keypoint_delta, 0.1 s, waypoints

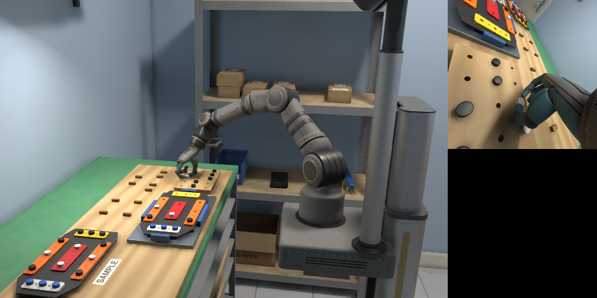R -127 581 1523, 0 100 0, -82 0 -58, 9, tips 14 24 90, 15 55 91, 5 37 62. Base. Camera 608, 0 30 96, 100 -1 0

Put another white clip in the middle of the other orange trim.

R500501500497500497504500503t500501500i500496500m500500500 B500500500
